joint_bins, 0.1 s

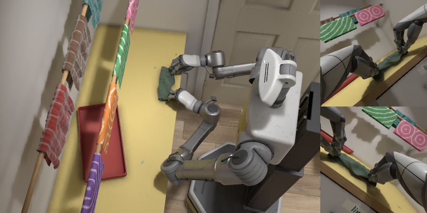R joints -23 39 -14 121 -5 -6 35, 488 -324 793, 66 22 -72, 68 23 69, 0, tips 17 44 136, 26 53 136, 7 54 136, -11 52 131. L joints 44 6 -101 97 -43 -93 105, 456 -183 794, 68 -23 -69, -68 16 -72, 0, tips 17 -44 135, 25 -52 135, 8 -54 136, -11 -51 131. Torso joints 675. Base. Camera 265 745 2441, 13 -46 -88, -96 -27 0

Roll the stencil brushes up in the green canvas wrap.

127 128 128 127 128 129 128 0 128 128 128 128 128 128 128 128 128 128 128 128 127 128 128 127 128 128 128 0 128 128 128 128 128 128 128 128 128 128 128 128 128 128 128 128
